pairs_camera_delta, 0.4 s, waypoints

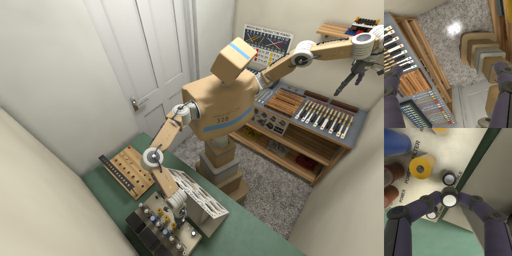R -52 511 1023, 7 66 75, 32 -73 61, 18, tips 0 -15 145, 0 19 145. L 739 -191 878, 8 66 74, -88 39 -26, 126, tips 0 75 146, 0 -74 147. Base. Camera 1227, -7 -66 -74

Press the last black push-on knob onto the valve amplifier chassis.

R: position x=+24 y=+27 z=-8 rotation rx=-0.5 ry=+0.0 rz=+0.0 grip=-15 thumb thumb_x=+0 thumb_y=+35 thumb_z=-22 index index_x=+0 index_y=-51 index_z=-38 | L: position x=+0 y=+0 z=+0 rotation rx=+0.0 ry=-0.1 rz=+0.1 | base forward=+0 left=+0 turn_left=+0.0
